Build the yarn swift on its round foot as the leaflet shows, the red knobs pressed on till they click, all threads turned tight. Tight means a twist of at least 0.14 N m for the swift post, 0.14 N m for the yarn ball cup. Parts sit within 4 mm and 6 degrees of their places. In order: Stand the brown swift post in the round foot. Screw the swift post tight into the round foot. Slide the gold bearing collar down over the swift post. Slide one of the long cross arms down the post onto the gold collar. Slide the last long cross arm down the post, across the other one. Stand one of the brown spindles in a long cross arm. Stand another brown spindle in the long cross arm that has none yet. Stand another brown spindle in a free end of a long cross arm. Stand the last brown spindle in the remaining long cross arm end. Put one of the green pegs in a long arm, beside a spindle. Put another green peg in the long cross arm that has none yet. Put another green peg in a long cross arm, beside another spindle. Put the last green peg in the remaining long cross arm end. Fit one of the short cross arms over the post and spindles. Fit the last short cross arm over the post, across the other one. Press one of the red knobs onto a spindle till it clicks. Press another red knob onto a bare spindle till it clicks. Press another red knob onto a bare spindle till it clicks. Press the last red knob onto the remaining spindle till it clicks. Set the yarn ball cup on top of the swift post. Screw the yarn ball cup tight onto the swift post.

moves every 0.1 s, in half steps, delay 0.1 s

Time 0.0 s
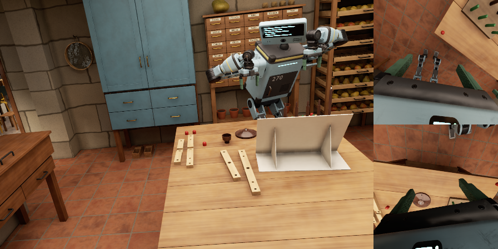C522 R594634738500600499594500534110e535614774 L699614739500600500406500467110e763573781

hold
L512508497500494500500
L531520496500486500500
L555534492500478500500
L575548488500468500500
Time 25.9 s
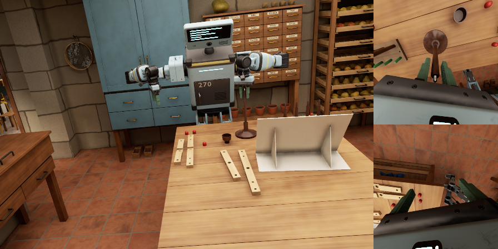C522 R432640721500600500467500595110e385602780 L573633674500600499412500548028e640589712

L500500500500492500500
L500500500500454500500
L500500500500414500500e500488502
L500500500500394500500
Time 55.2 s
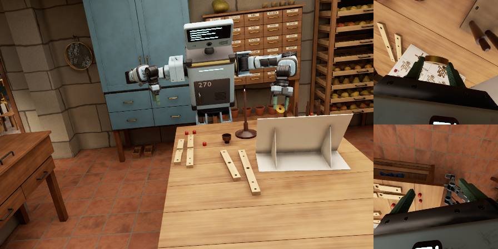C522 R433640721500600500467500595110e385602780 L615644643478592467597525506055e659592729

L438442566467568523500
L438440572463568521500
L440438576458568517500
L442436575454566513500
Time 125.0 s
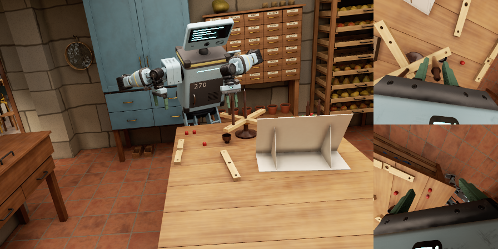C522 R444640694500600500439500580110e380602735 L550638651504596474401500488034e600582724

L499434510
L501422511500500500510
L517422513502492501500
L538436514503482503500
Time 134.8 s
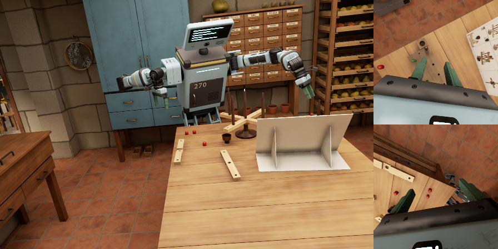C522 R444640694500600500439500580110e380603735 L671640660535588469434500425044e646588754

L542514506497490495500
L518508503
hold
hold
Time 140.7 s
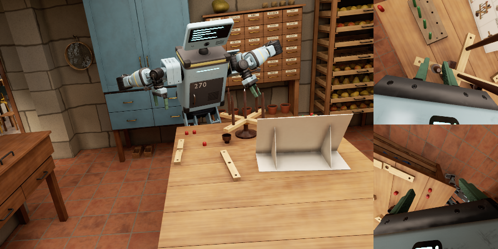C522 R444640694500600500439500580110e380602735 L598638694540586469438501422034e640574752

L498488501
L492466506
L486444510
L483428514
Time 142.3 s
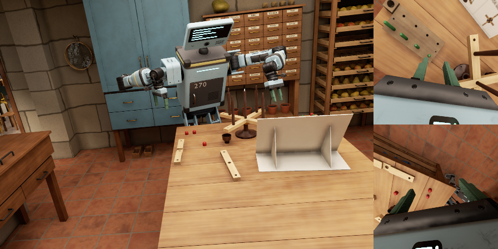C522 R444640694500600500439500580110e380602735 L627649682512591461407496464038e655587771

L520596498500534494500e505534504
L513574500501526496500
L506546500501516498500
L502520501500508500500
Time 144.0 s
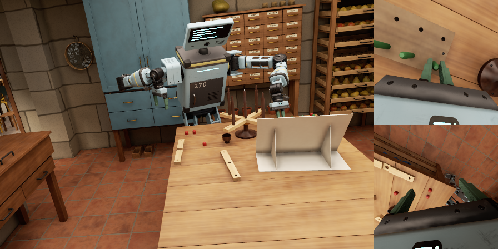C522 R444640694500600500439500580110e380602735 L631681678505592460401500488014e654602767

L500496500
L500480500
L497460503
L487440523500502500500e511470526
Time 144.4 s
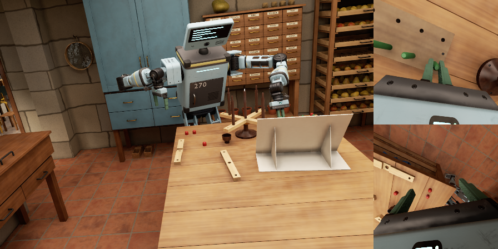C522 R444640694500600500439500580110e380602735 L631678678505592460401500488013e655601768

L473428546498506499500e517466547
L464420562498508501500e519470560
L460420569499508502500e517472562
L451424571501506502500
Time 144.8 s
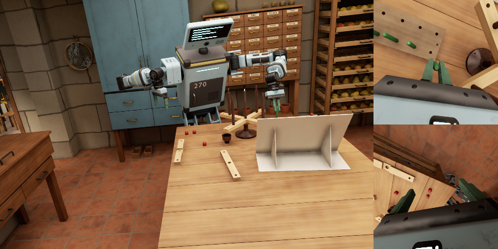C522 R444640694500600500439500580110e380602735 L625662689503591458400499492013e658595777

L442430568502504501500
L427444561
L413454553504496501500
L403468544504490499500
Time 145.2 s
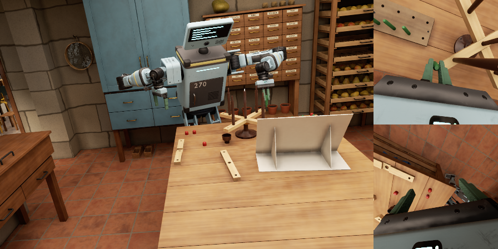C522 R444640694500600500439500580110e380601735 L611648703502591459400499494013e660591786

L393480534504486499500e473462423
L391490523502482499500e455454401
L391500515505480497500
L389504508502476499500
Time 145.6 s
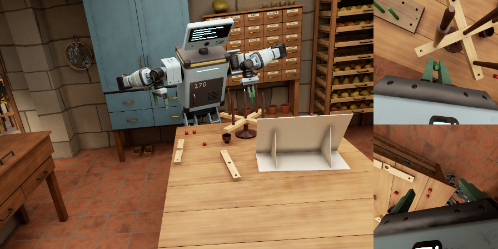C522 R444640694500600500439500580110e380602735 L588644710507592461402501482013e654583771

L391506502502474499500
L392510497502472499500e391482383
L392512490500470500500e383486396
L395516483496466501500e379496411
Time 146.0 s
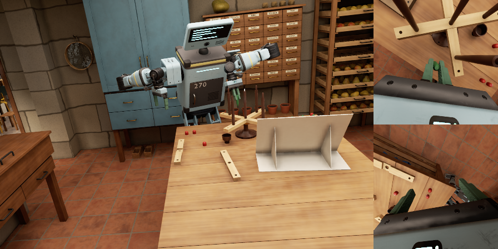C522 R444640694500600500439500580110e380602735 L565646710516592465407502463013e633577744

L403520477496466501500
L422516476496472501500
L445512481496480501500
L472506489498488501500
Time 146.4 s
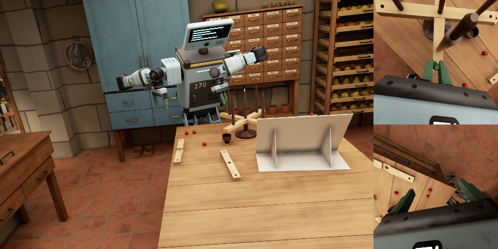C522 R443640694500600500439500580110e380602735 L545650706524591467418501443013e609578727

L493502496499496502500
hold
L502500501
L499502502
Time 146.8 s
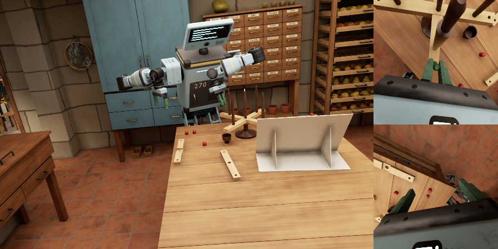C522 R444640694500600500439500580110e380602735 L543650705524591468420500440013e605579726

L496508505
L496516507498500499500
L498518506
L499516502
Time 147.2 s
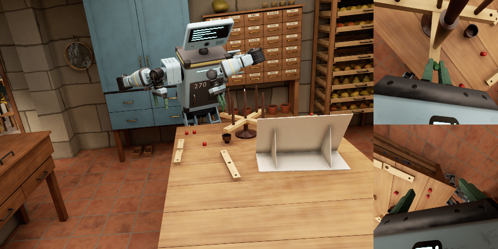C522 R443640694500600500439500580110e380602735 L543653706525591467420500440013e604580725

L500516500
L500516500
L500514500
L500514500
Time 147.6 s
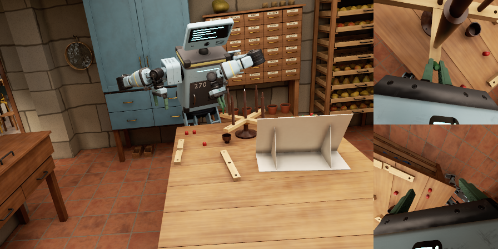C522 R443640694500600500439500580110e380602735 L543656706524591467420500440013e603582724

L501516498
L502516499
hold
hold
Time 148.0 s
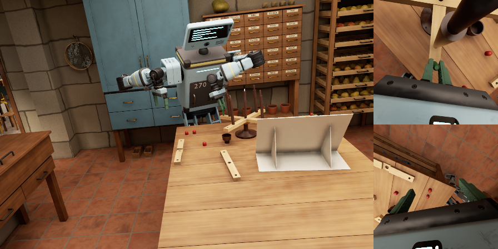C522 R443640694500600500439500580110e380602735 L543659706524591467420500440013e603584724

L501500498
hold
hold
L500496500
L499492502
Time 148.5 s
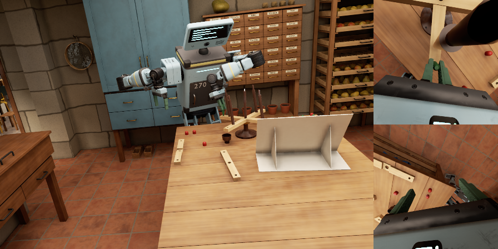C522 R443640694500600500439500580110e380602735 L543659706524591467420500440013e603584724

L498492501
L498492501
L498492501
L500494500
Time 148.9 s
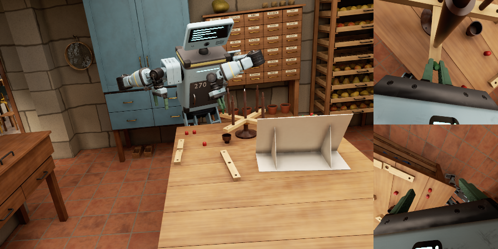C522 R444640694500600500439500580110e380602735 L542657706525591467420500440013e603583724

L500496500
hold
hold
hold
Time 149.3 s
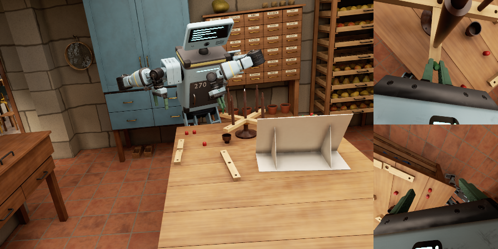C522 R444640694500600500439500580110e380602735 L542656706524591467420500440013e603583724

hold
hold
hold
hold
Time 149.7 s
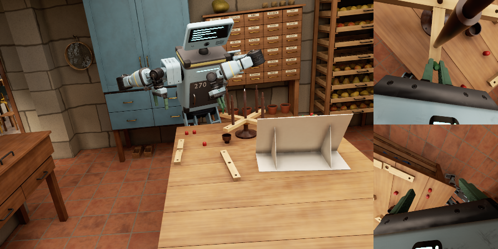C522 R444640694500600500439500580110e380602735 L542656706524591467420500440013e603583724

hold
hold
hold
hold
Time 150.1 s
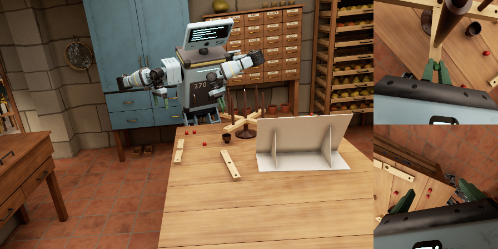C522 R444640694500600500439500580110e380602735 L542656706524591467420500440013e603583724

hold
hold
hold
L502506501
L502512499
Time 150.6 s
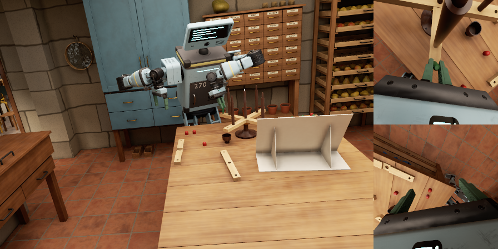C522 R444640694500600500439500580110e380602735 L542656706525591467420500440013e603583724

L501514498
L501512498
hold
hold
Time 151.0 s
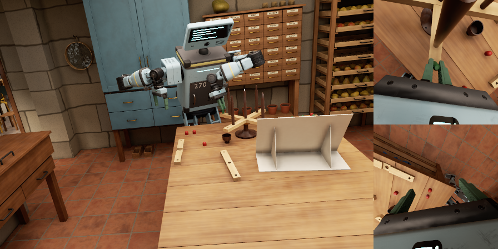C522 R444640694500600500439500580110e380602735 L543659706525591467420500440013e603584724

hold
hold
L500500500500500500517
hold
hold
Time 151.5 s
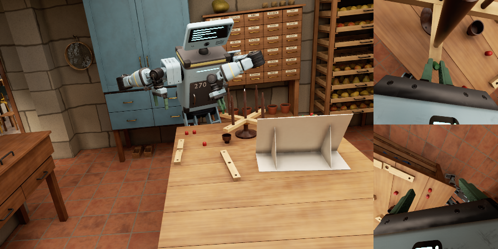C522 R443640694500600500439500580110e380602735 L543659706524591467420500440023e603584724

hold
L497488503
L493466508
L498446514500502500504
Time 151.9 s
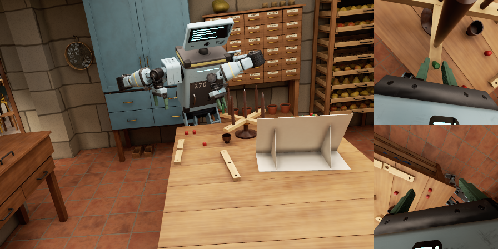C522 R444640694500600500439500580110e380602735 L542657707524591467420500440030e603584724

L509434519502502499500
L535436521507506498504e542456527
L571452522511510499500
L599472520510512501500
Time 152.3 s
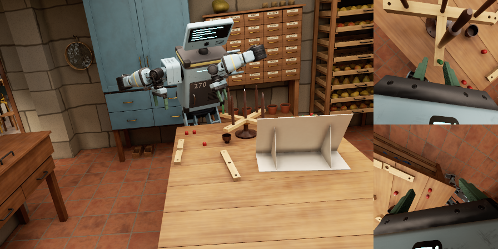C522 R443640694500600500439501580110e380602735 L547644711524592469418502443038e607576728

L609492512510512503500
L611506505507512504500
L610518502503512505500e609528589
L609524500501512504500e599528599
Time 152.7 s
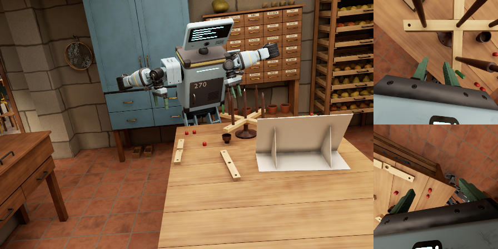C522 R444640694500600500439500580110e380602735 L571643713519594472413503451038e632577743

L609524498498512506500
L610526496496510505500
L611530492496510505500
L612532482496508505500
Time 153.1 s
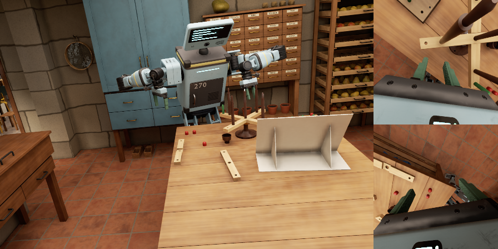C522 R444640694500600500439501580110e380603735 L595648712512594469409498459038e652585766

L608534474495506503500e531530585
L605534463494506500500
L602536452494504498500
L597538442495502496500
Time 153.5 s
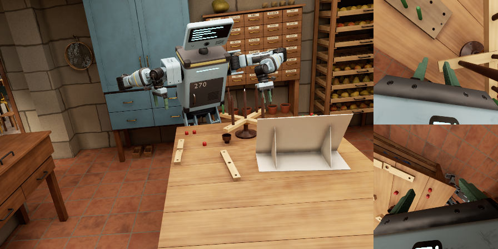C522 R444640694500600500439500580110e380602735 L618656705508594466407495464038e660593785

L589538433495500494500
L583538427496500493500
L578536423496498493500e488506450
L565532432498498493500
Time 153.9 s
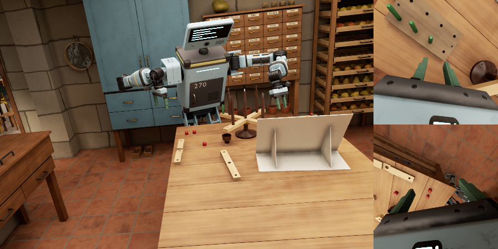C522 R444640694500600500439500580110e380602735 L638664690512592463407497464038e660597783

L548524446
L527514466497500497500
L509504484
hold
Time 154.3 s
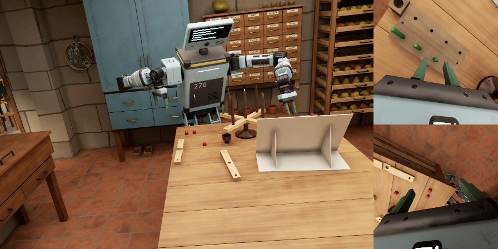C522 R444640694500600500439500580110e380602735 L647669681515591462407500464038e657598775

hold
hold
hold
L501514496
L502530494
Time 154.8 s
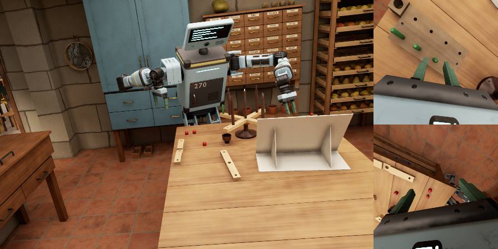C522 R444640694500600500439500580110e380602735 L647669681515591462407500464038e657598774

L502540492
L503542490
L503540490
L502534494500500500462
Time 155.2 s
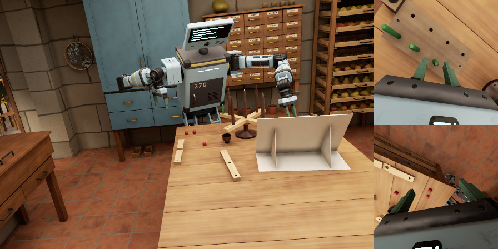C522 R444640694500600500439500580110e380602735 L648677679515591462407500464038e656602772

L501520496
hold
hold
hold
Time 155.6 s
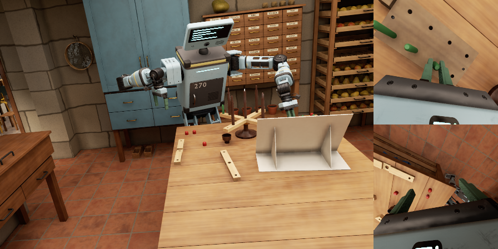C522 R444640694500600500439500580110e380602735 L648682678515591462407500464014e656604770

hold
L500496500
L500478500
L495458503500502500500
L476440516499514502500e510468528
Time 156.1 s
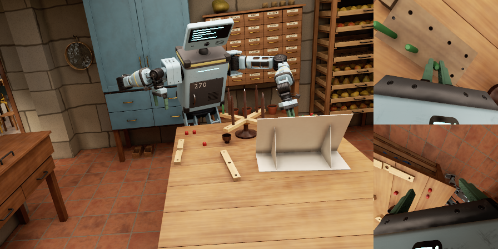C522 R444640694500600500439500580110e380602735 L648680678514591462407500464013e656603770

L453430532498530506500
L432428544498542506500
L417436552501552502500
L407444553502556501500
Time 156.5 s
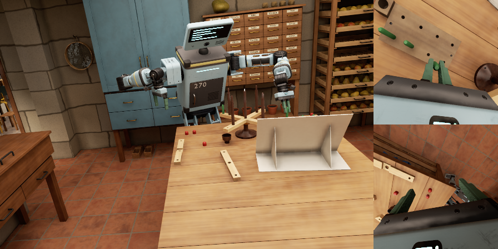C522 R444640694500600500439500580110e380602735 L639665684504591459402497482013e659597779

L400450553502556499500
L400458553501550496500
L401464551499544496500
L418478542501534498500
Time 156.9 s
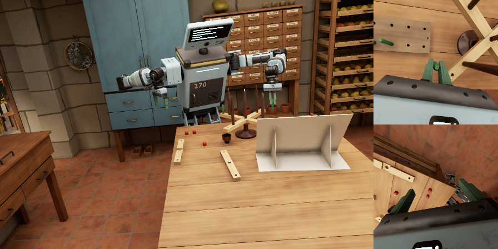C522 R444640694500600500439500580110e380602735 L618654696490591460402499522013e660594786

L439486529500524500500e496488493
L468494515500512500500
hold
L500502500
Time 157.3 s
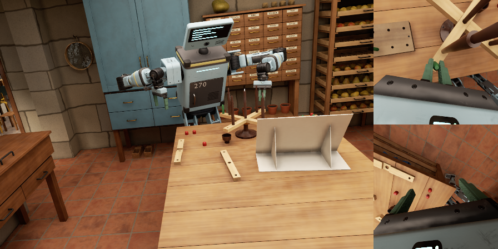C522 R443640694500600500439500580110e380602735 L605650703484591462408500540013e660592785

hold
hold
hold
L500508506498500501500
L501518511495500503500
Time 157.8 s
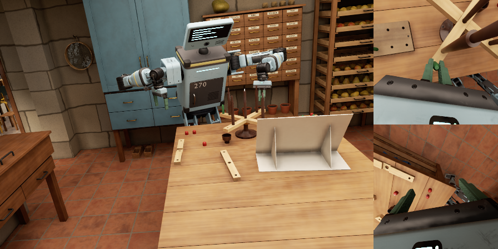C522 R443640694500600500439500580110e380602735 L605650703484591463408500540013e660592785

L500520508
L499516502
L500514500
L500514500
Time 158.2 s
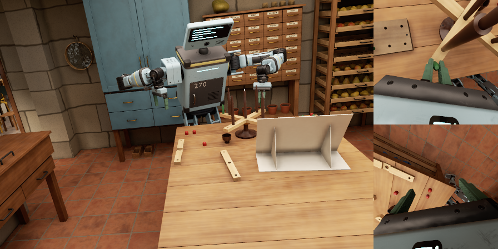C522 R444640694500600500439500580110e380602735 L605654704483590461408500540013e660594787

L500514500
L500514500
L500514500
L500514500
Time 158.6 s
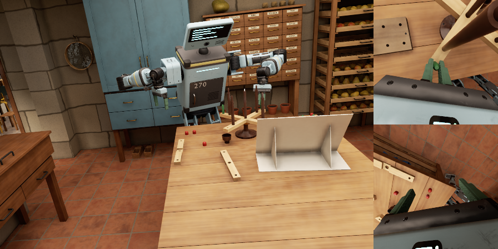C522 R444640694500600500439500580110e380602735 L605657704483590461408500540013e660596787

L500510500
hold
hold
L500500500500500500517
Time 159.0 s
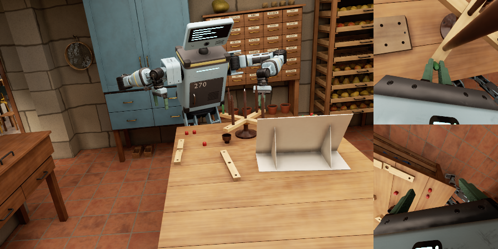C522 R444640694500600500439500580110e380602735 L605659704483590461408500540013e660596787

hold
hold
hold
L502496501
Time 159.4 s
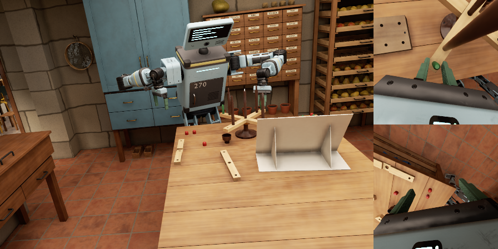C522 R444640694500600500439500580110e380602735 L605659704483590461408500540030e660596787

L502476507
L507452512500498500503
L519438512501488498500
L534438506503472497504
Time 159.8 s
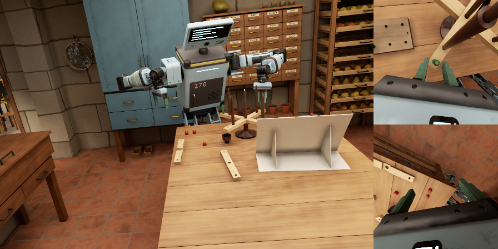C522 R444640694500600500439500580110e380602735 L606652706484590460407500538033e661595789

L553452491506448495500e499474498
L568470477504428493500
L578492463501420490500
L584510452497420489500
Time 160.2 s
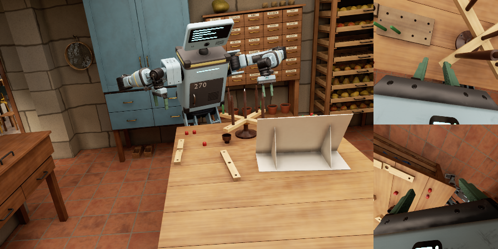C522 R443640694500600500439500580110e380603734 L619643703505592460400504496038e660591790

L583526446495422488500
L582536443494422486500e480500427
L580542445492424485500e474502421
L576544448489426482500e470512420
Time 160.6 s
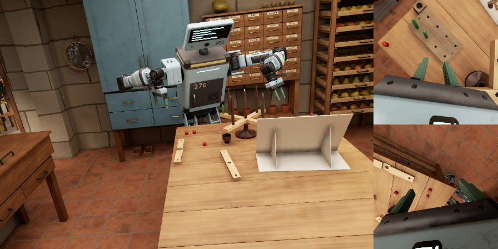C522 R444640694500600500439500580110e380603734 L637649691535588469420511440038e657590777

L573544453487426479500e466518421
L569552460487428479500e460526419
L560552466484428476500
L553554476481430473500
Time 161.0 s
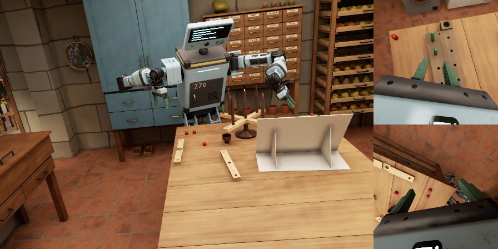C522 R444640694500600500439500580110e380602735 L652659681559579488465511407038e650593759

L544550484481436473500
L534542492484448478500
L518526497490470486500
L504512499
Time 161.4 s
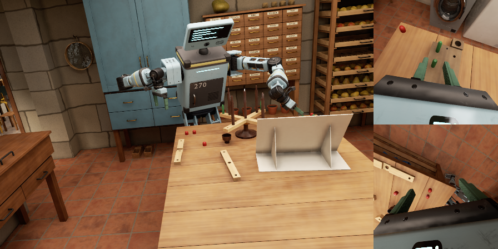C522 R443640694500600500439500580110e380602734 L661668678573568508510501400038e640603745

hold
L500502500500500500500
hold
L500500500
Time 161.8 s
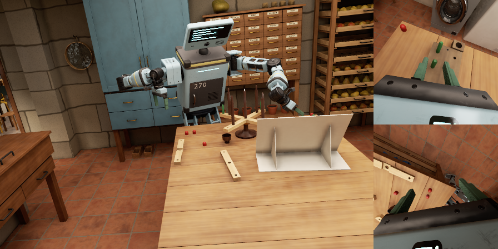C522 R443640694500600500439500580110e380602735 L661669678574567508511500401038e638604744

L502502501
L506512502
L512526502
L516538503
L518542503
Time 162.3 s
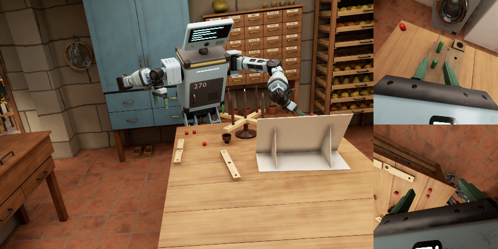C522 R443640694500600500439500580110e380602735 L662672678574567508512500401038e638605744

L518538501
L514532502500500500462
L506518500
L502506501
